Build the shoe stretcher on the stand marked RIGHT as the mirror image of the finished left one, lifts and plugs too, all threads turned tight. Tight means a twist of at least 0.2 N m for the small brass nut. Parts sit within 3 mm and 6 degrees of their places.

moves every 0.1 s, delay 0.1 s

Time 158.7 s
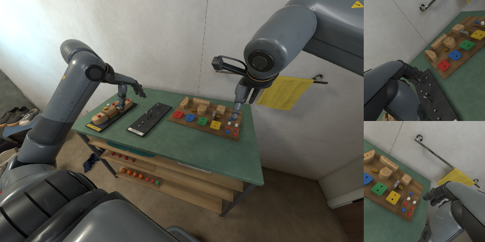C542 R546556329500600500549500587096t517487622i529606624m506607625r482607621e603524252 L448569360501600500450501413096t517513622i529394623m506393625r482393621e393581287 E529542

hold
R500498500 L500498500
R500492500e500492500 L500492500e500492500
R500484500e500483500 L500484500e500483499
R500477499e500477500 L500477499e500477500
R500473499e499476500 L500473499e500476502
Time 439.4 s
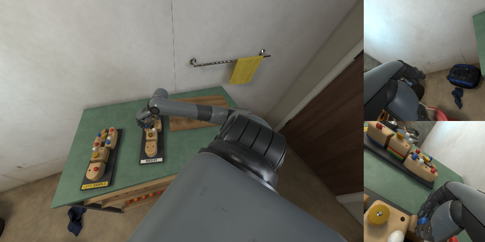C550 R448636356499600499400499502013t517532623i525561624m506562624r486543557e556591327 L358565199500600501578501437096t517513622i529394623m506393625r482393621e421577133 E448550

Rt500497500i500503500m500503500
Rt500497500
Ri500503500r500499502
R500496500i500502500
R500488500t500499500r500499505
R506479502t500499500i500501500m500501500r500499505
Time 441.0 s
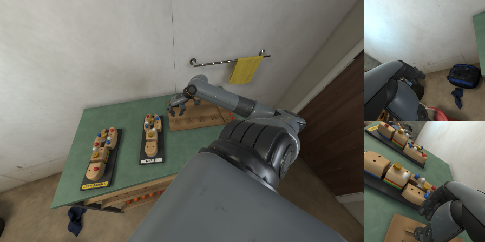C550 R500623368499600500401499511022t516527623i525566624m506566624r487540567e589578304 L358565199500600501578501437096t517513622i529394623m506393625r482393621e421577133 E448550

R568502517500504499500
R567503517500504499500
R567504516499504499500
R567505516499504500500
R567506517500504500500
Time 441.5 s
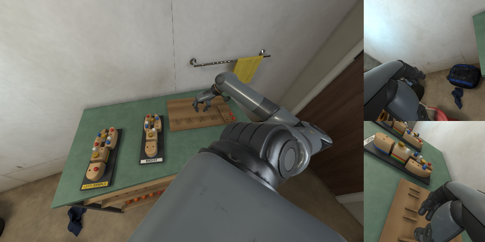C550 R536624377499600500402499518022t516527623i525566624m506566624r487540567e594578293 L358565199500600501578501437096t517513622i529394623m506393625r482393621e421577133 E448550

R567508517500504499500
R566509516500504499500
R564511516500504499500
R561513516500503499500
R550516513500502499500
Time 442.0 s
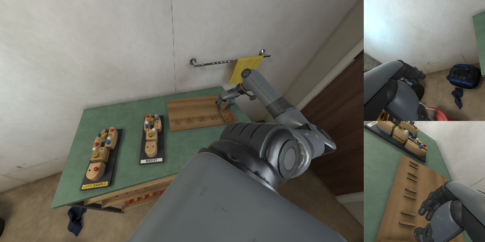C550 R571629385499600500403498525022t516527623i525566624m506566624r487540567e594577295 L358565199500600501578501437096t517513622i529394623m506393625r482393621e421577133 E448550

R534519509500502499500
R519516505
R508508502
hold
hold
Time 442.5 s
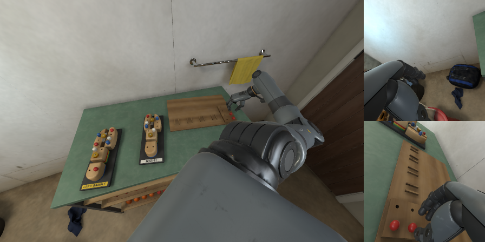C550 R584636388499600500404499527022t516527623i525566624m506566624r487540567e592578299 L358565199500600501578501437096t517513622i529394623m506393625r482393621e421577133 E448550

hold
R499511499
R499522499
R500523499e496505503
R500517500
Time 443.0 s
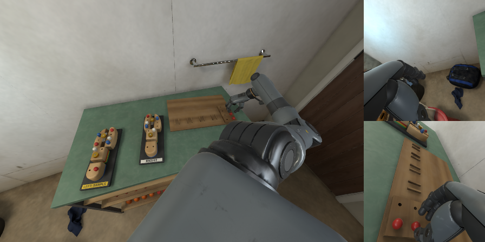C550 R584641388499600500404499527022t516527623i525566624m506566624r487540567e590580300 L358565199500600501578501437096t517513622i529394623m506393625r482393621e421577133 E448550

R500509500
hold
hold
hold
Rt500502500i500499500m500498500
Rt500504500i500496500m500496500
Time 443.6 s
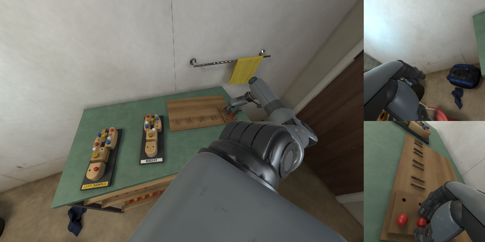C550 R584645388499600500404499527022t516527623i525566624m506566624r487540567e590580301 L358565199500600501578501437096t517513622i529394623m506393625r482393621e421577133 E448550

Rt501500500
Ri500496500m500496500
Ri500496500m500496500
Ri500496500m500496500
Ri500495500m500496500
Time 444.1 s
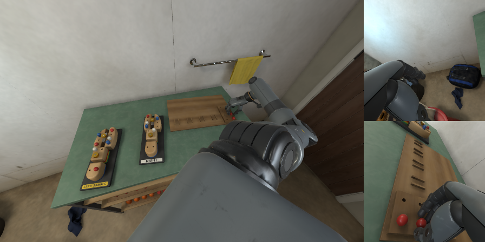C550 R584644388499600500404499527017t517527623i525561625m506560624r487540567e590580301 L358565199500600501578501437096t517513622i529394623m506393625r482393621e421577133 E448550

Ri500495500m500498500
Ri500495500m500501500
Rt500501500i500499500m500499500
Rt500505499i500498499m500497499r500500499
Rt500509498i500496498m500495498r500500497
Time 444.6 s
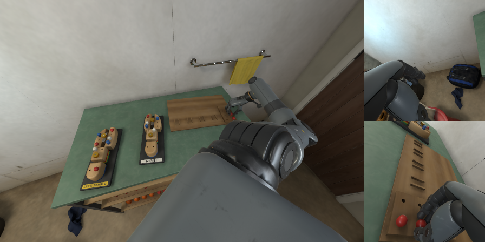C550 R584644388499600500404499527013t517528623i524558625m506558625r487540567e590580301 L358565199500600501578501437096t517513622i529394623m506393625r482393621e421577133 E448550

Rt501510498i500495498m500495498
Ri500494498m500495498r500500497
R501500500r500500497
R501492500m500495498r500500497
R498482499r500500497
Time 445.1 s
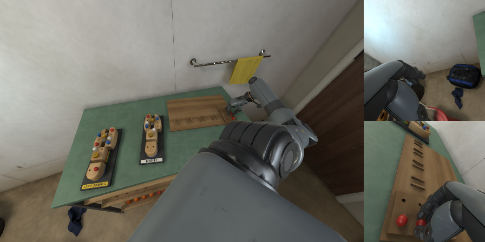C550 R584643388499600500404499527010t517530623i524557624m506557624r487540562e590580300 L358565199500600501578501437096t517513622i529394623m506393625r482393621e421577133 E448550

R484474495500498500500r500500497
R467472491500496500500
R452476488500494500500t500509498r500501498
R443482485499493500500e505498491
R438488484499492500500e503499495
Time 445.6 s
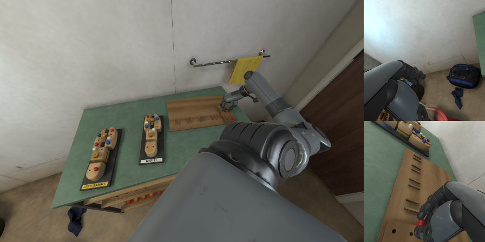C550 R565631383500600500402500519010t517530623i524556624m506556624r487541558e594578294 L358565199500600501578501437096t517513622i529394623m506393625r482393621e421577133 E448550

R437491484500491501500r500501499
R437493484500491501500
R436494484500490501500
R436495483500490501500e494500515
R437496483500490501500
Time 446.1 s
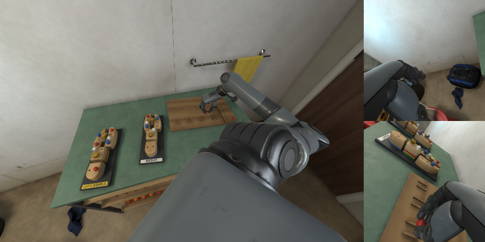C550 R531627375500600500400500502010t517530623i524556624m506556624r487542557e592578298 L358565199500600501578501437096t517513622i529394623m506393625r482393621e421577133 E448550

R437498484500490501500
R437499484500490501500
R436500483500490500500
R437500484500491500500
R437501484500492501500
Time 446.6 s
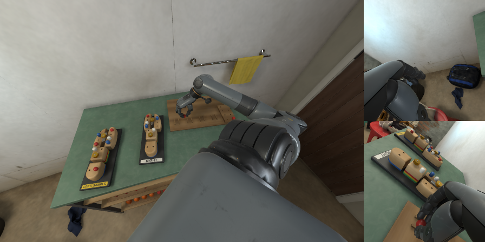C550 R497626366501600500401501483010t517530623i524556624m506556624r487542557e584579312 L358564199500600501578501437096t517513622i529394623m506393625r482393621e421577133 E448550

R437503484500492501500
R439505484500492501500
R443507486500494501500
R457510489500496501500
R473511493500497501500
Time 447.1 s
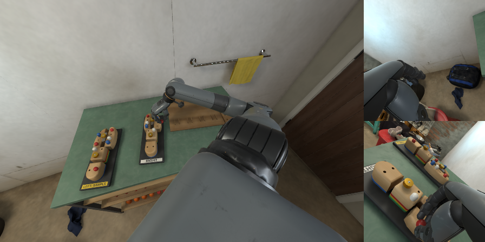C550 R466629358501600499404500471010t517530623i524556624m506556624r487542557e567583326 L358565199500600501578501437096t517513622i529394623m506393625r482393621e421577133 E448550

R487508497
R496503499
hold
hold
Rt502510497i500496499m500496499r500501499
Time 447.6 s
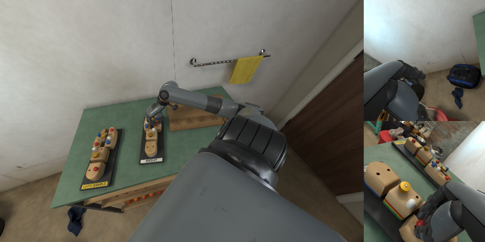C550 R463631358500600499405500470010t517530623i524556624m506556624r487542557e564585327 L358564199500600501578501437096t517513622i529394623m506393625r482393621e421577133 E448550

R499502500502500498500
R499504500503500496500
R499505500
R499506500
R500506500
